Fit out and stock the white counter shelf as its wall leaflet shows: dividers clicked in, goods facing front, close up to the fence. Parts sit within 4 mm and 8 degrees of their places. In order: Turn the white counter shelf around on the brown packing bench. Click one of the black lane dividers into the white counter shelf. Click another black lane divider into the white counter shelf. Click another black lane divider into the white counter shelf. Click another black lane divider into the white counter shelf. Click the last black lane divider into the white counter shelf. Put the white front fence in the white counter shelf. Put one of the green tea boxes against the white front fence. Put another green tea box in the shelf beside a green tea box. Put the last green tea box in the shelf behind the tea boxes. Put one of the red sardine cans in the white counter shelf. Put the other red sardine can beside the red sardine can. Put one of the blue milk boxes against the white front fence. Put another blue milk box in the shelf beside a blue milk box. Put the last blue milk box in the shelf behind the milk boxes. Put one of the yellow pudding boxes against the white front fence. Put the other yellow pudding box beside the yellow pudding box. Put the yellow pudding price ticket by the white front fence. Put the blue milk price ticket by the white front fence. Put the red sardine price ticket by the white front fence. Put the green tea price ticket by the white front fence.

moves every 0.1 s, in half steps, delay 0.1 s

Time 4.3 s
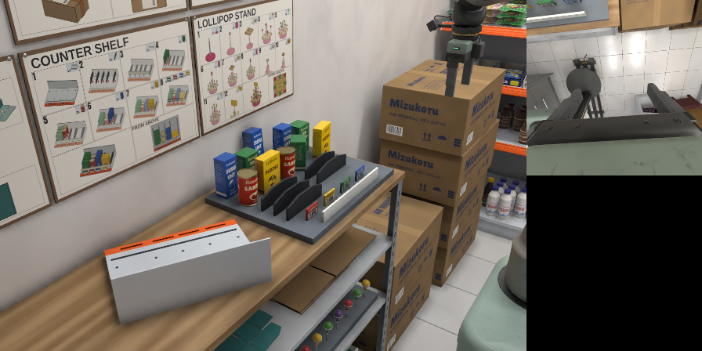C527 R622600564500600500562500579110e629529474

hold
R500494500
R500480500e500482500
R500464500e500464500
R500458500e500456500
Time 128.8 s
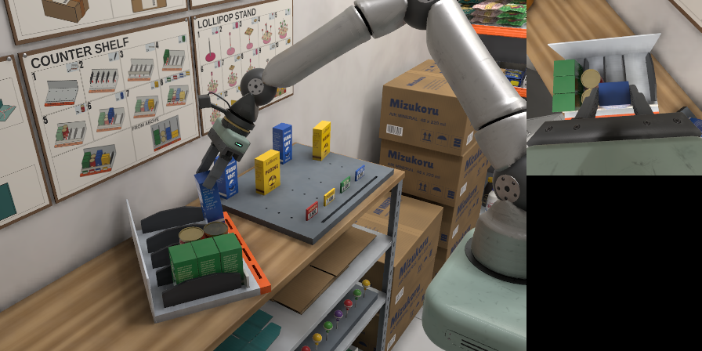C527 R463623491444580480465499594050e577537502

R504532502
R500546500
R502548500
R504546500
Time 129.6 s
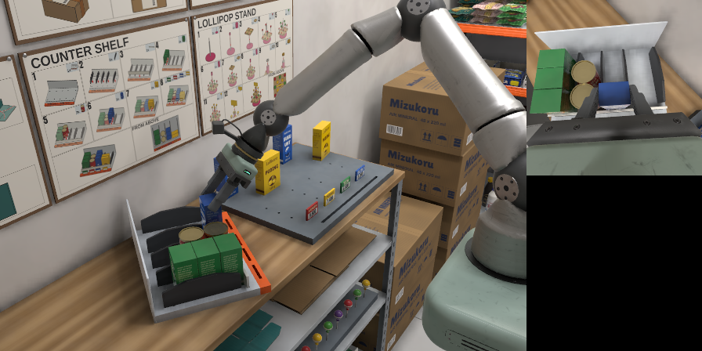C527 R464639492438576479465498594050e576544509

hold
hold
hold
R500500500500500500515
hold
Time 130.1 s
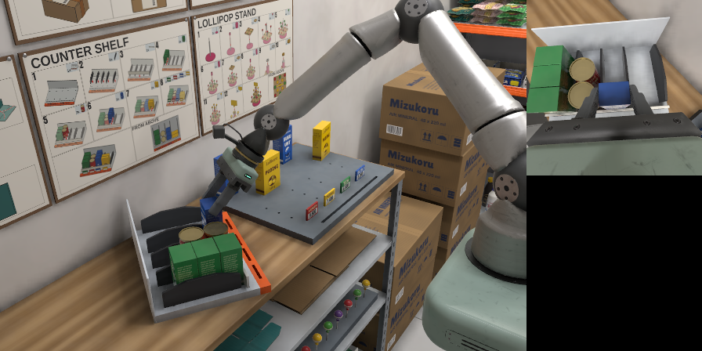C527 R465640492438576479465498594050e576545509

hold
hold
R500488500
R500468500
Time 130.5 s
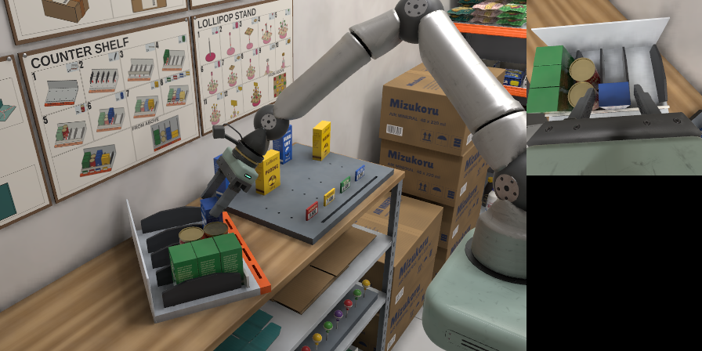C527 R465640492438576479465497594065e575545509

R502446504
R504430508
R509428524500506498500
R516436545502514496500
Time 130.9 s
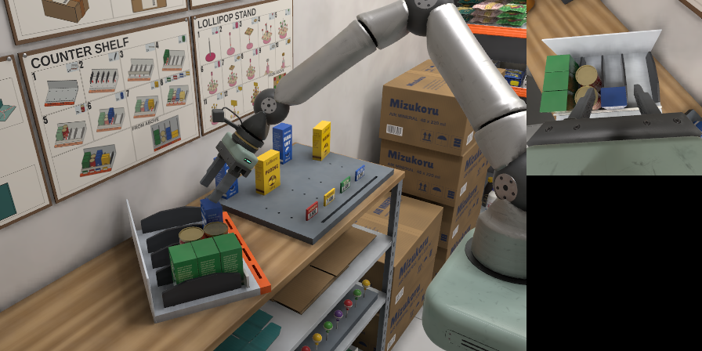C527 R465629493438576479466497594065e580540507

R524452567502520494505
R531468588500528492500
R537482600501530490500
R539492602501528490500
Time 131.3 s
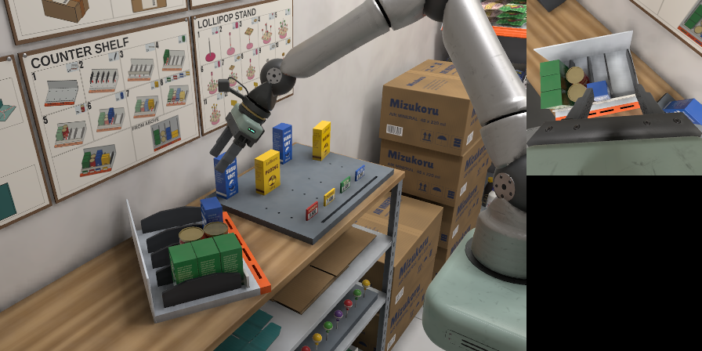C527 R470618507439578490480498598070e586532502

R541500604500526492500
R541508604500524494500
R539512600500522494500
R539514602500522492500
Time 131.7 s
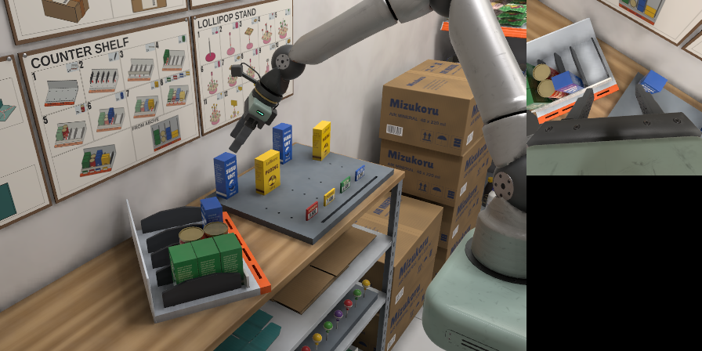C527 R478618527443582500498498600070e590531502

R541514602498524492500
R541514602498526492500
R541516602498524494500
R539516600500520494500
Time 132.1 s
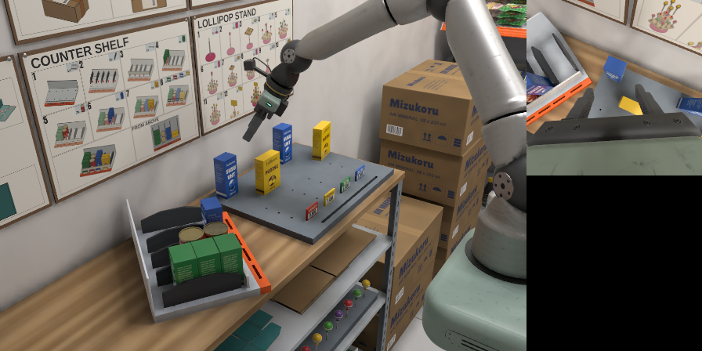C527 R488621553449585510518499598070e590535505

R541516602500518494500e504536534
R539516600498516496500e504540538
R541518600498518496500e496540536
R539518600498520494500
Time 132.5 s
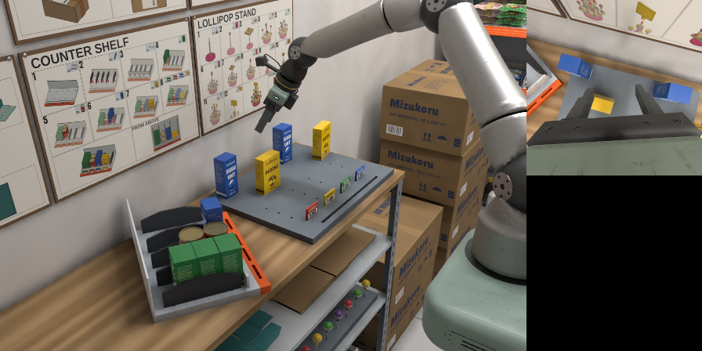C527 R497625575454588516532499595070e590542513

R539520598496522494500
R539522598496526494500
R536522582496530492500
R525522559496530492500
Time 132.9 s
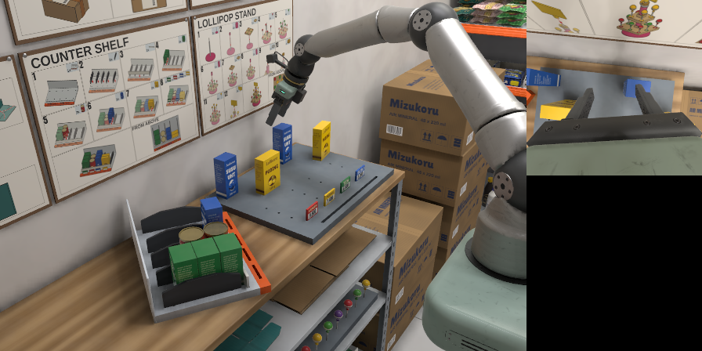C527 R505629598462590521548500588070e587553520

R514516535496524496500
R505508514498512498500
R502500502
hold
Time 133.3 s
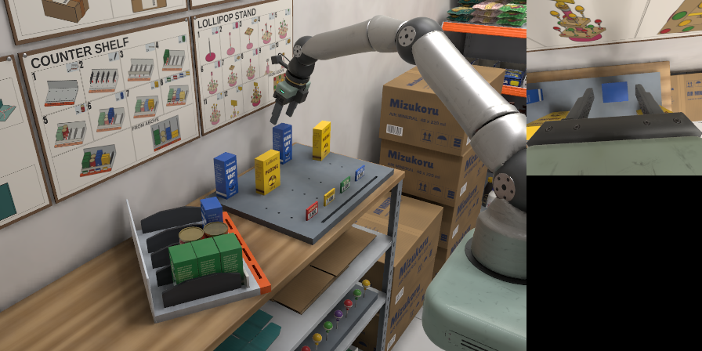C527 R509633606469592524562500579070e582559522

hold
R500516500502498500500
R500534500
R500542500500498502500
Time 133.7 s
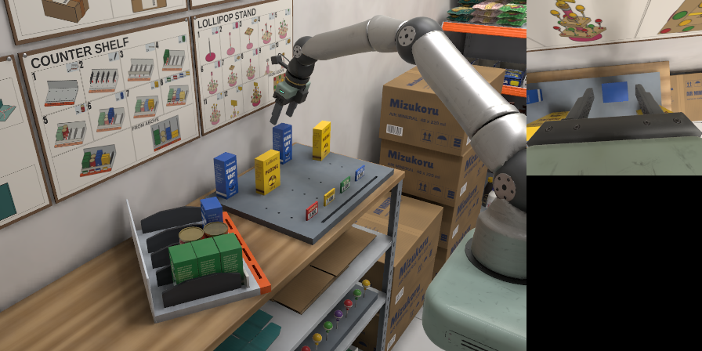C527 R509634606469592524561500579070e582559522

R500538500
R500524500
R500514498
hold
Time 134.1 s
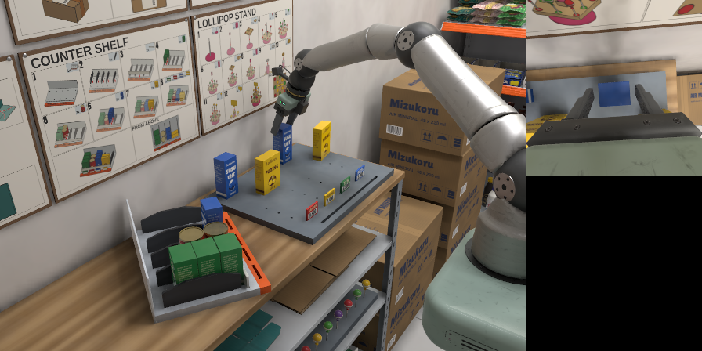C527 R509641606468592524561500580070e582562524

hold
R500500500500500500473
hold
hold
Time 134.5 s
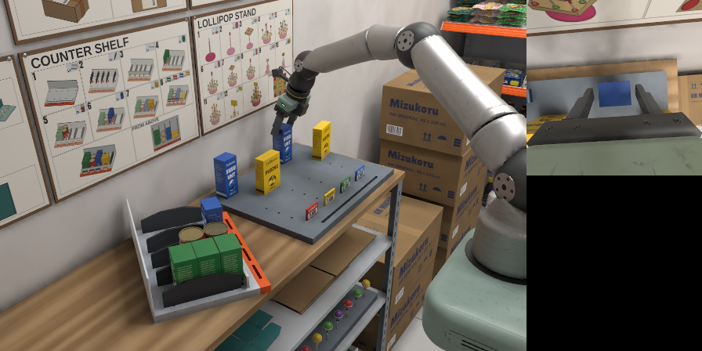C527 R509642606468592524561500580062e582562524

hold
R498496500
R498474500500498500493
R500446500502494500500
R500416500502490500500
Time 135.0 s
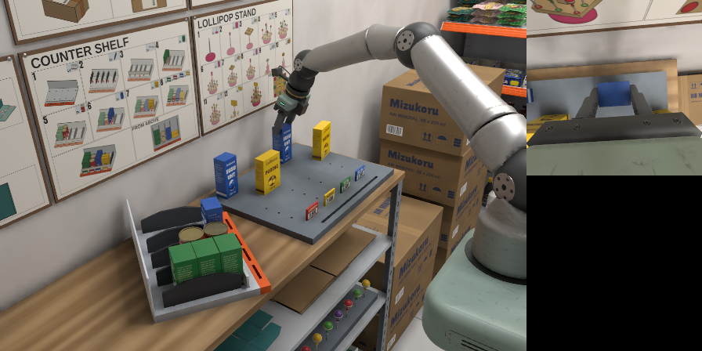C527 R509642606468592524560500580050e582562524

R498400498500486500500
R495396488500482500500
R489404475500480500500
R475430451500482500500
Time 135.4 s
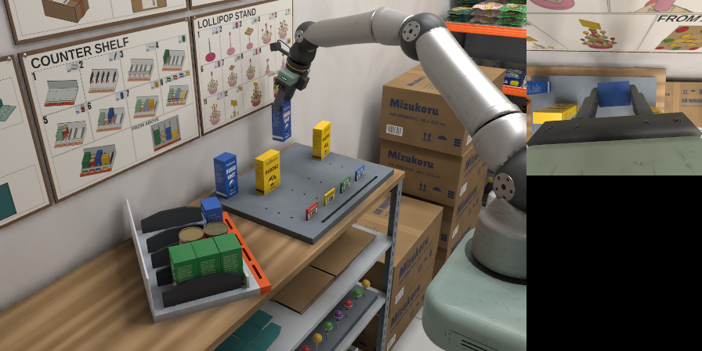C527 R509620605466592521551500586050e584556521

R460458426500482500500
R455478409500482500500
R455486403500482500500e508456468
R453492401498482500500
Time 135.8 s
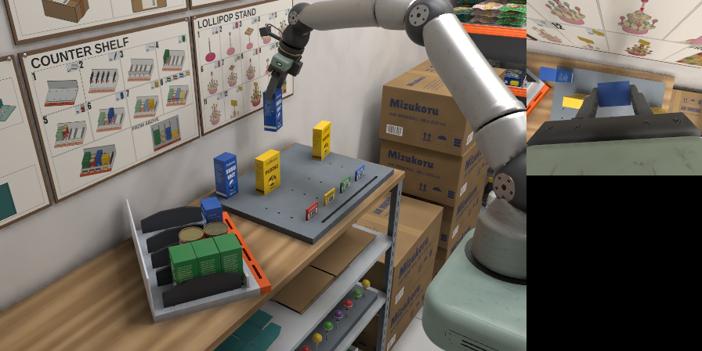C527 R501609590463592516539499592050e584547515

R453492403498482500500
R451492403500482500500
R453492403500484500500
R453490401500484500500
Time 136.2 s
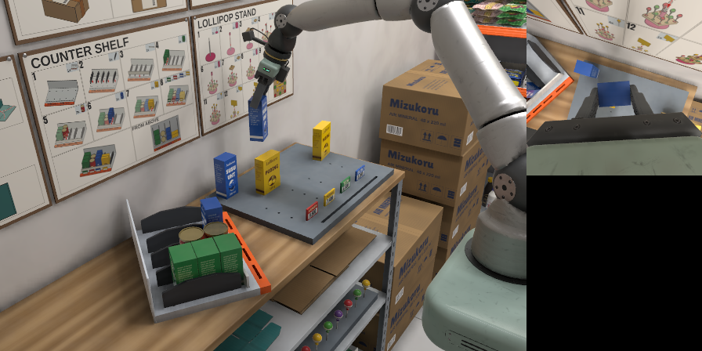C527 R491608568462592511526499597050e584539507

R453490401500482500500
R453492401498482500500
R453492403498484500500
R453492403500484500500
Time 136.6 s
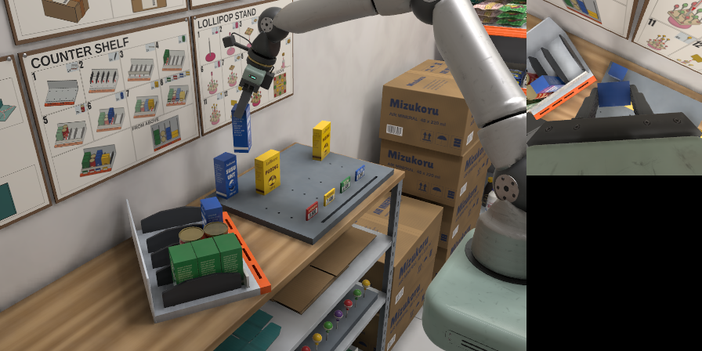C527 R480606546461592505513500599050e581534500

R453490401500482500500
R453492403500482500500
R453492403500482500500e477498481
R453490403500482500500e475500483
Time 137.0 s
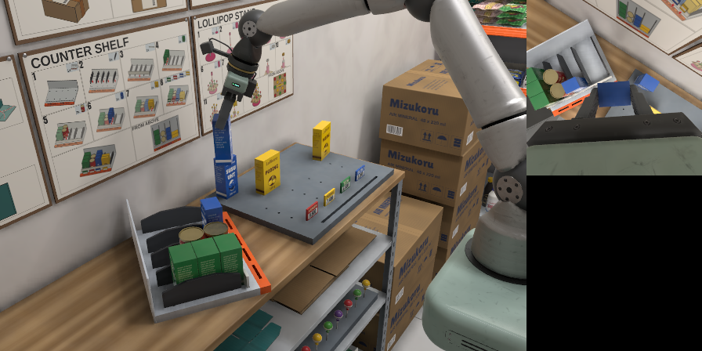C527 R471605528461592501501500600050e576531494

R455492405500484500500e471502478
R453492403500484500500
R455496403500482500500
R460516416500482500500
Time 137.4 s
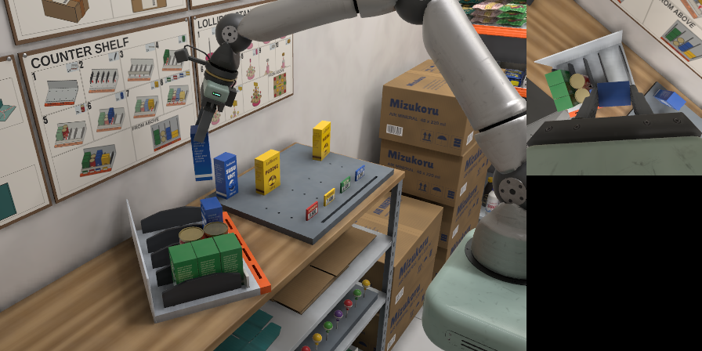C527 R459603503461592495487500599050e569532489

R467540434500482500500
R480568461498480500500
R493586482498482502500
R500578496500486500500
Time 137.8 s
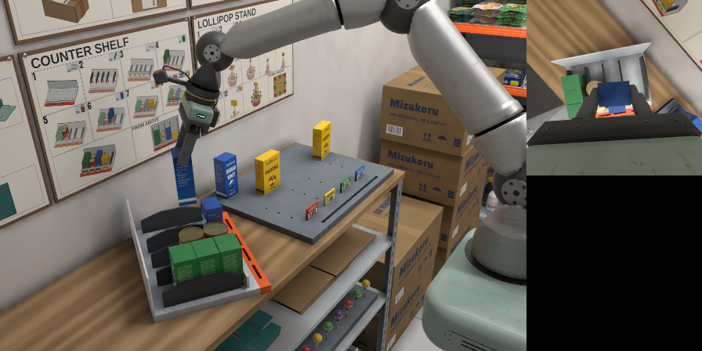C527 R452611488463592489472500596050e562536488

R502552498500492500500
R502526498500496500500
hold
hold
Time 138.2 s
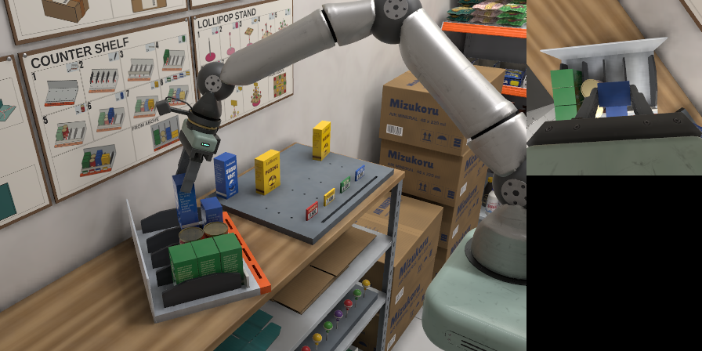C527 R452624488463592486466500594050e559541492

hold
R506516502500500502500
R512536503
R514546505
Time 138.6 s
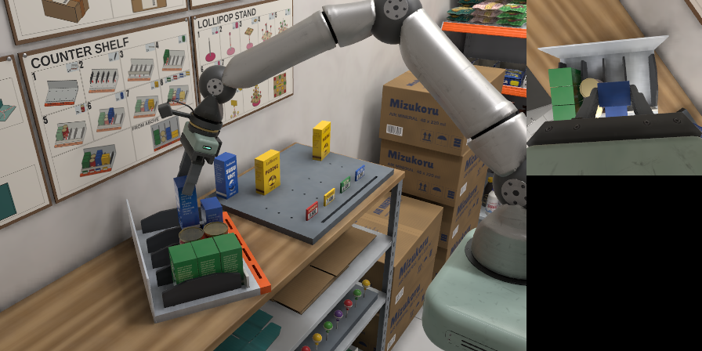C527 R453627488462592487465500594050e560541492

R512546505
R510544503
R508540500
R504534500
